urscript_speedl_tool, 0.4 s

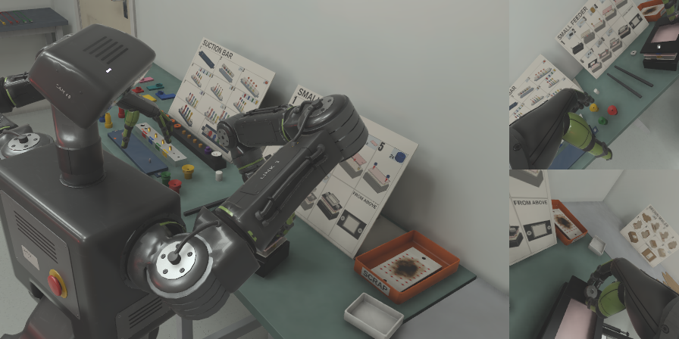R 73 655 890, 0 100 0, 75 0 -66, 20, tips 12 29 123, 24 63 124, 6 64 125, -10 43 56, -22 42 51. L -247 597 1153, 0 100 0, -92 0 -39, 96, tips 15 9 124, 21 -103 125, 4 -102 125, -12 -103 122, -28 -102 104. Base. Camera 1563, 2 50 87, 100 -5 0

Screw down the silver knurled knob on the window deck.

speedl(in_tool([0.002, -0.003, 0.000, 0.01, 0.01, -0.31]), a=5) # right
rq_move(237) # right
set_thumb([-0.013, -0.059, 0.020]) # right
set_index([0.005, 0.021, 0.005]) # right
set_middle([0.000, 0.027, 0.010]) # right
set_ring([0.000, 0.000, 0.000]) # right
set_little([0.000, 0.000, 0.000]) # right
speedl(in_tool([0.000, 0.000, 0.000, 0.00, 0.00, 0.00]), a=5) # left
rq_move(0) # left
set_thumb([0.000, 0.000, 0.000]) # left
set_index([0.000, 0.000, 0.000]) # left
set_middle([0.000, 0.000, 0.000]) # left
set_ring([0.000, 0.000, 0.000]) # left
set_little([0.000, 0.000, 0.000]) # left
set_base([0.000, 0.000, 0.000])
